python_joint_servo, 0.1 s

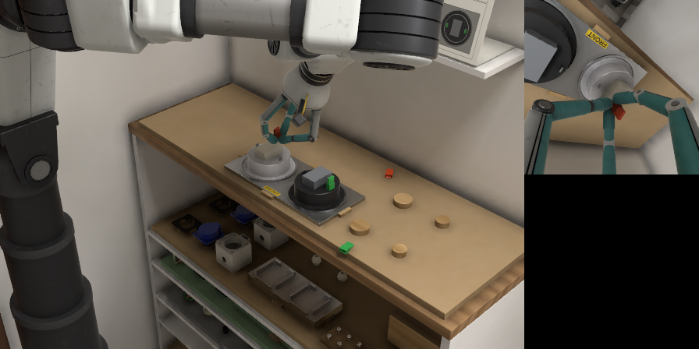R joints 94 59 -122 127 82 -36 -33, 464 -110 972, 8 51 -86, -15 86 49, 6, tips 0 -5 197, 11 2 198, -11 2 198. Torso joints 498. Base. Camera -375 -1000 1688, 56 63 -55, 74 -67 -2
arm.servo_j([1.641, 1.031, -2.130, 2.211, 1.438, -0.633, -0.568])
arm.gripper.move(0.006)
arm.move_thumb(0.000, -0.005, 0.197)
arm.move_index(0.011, 0.002, 0.198)
arm.move_middle(-0.011, 0.002, 0.198)
torso.move(0.498)
base.move(0.000, 0.000, 0.000)

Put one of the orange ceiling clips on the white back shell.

arm.servo_j([1.614, 0.974, -2.140, 2.114, 1.569, -0.616, -0.545])
arm.gripper.move(0.000)
arm.move_thumb(0.000, -0.005, 0.196)
arm.move_index(0.001, 0.001, 0.195)
arm.move_middle(-0.001, 0.001, 0.195)
